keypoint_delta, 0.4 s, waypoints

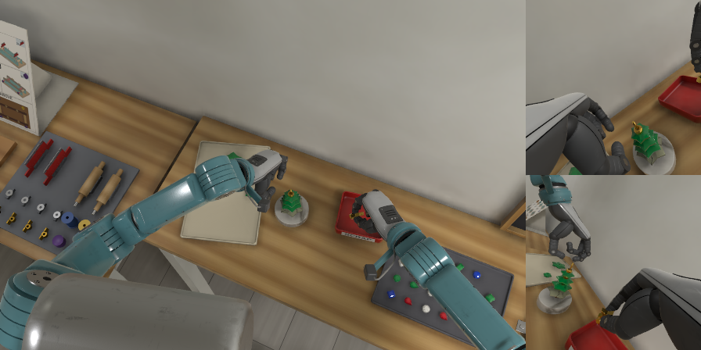R 128 1018 409, -31 91 28, -17 -34 92, 0, tips 16 37 124, 17 54 125, 6 45 63. L -40 1031 487, 19 98 -8, -46 2 -89, 10, tips 17 -29 106, 18 -65 107, 7 -43 74. Base. Camera 2038, -6 89 44, 100 7 0

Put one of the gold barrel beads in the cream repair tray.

R500500500501501496499498504t501509497i501491496m500500500 L527505486497500496502500504t500500500i500500500m500500501
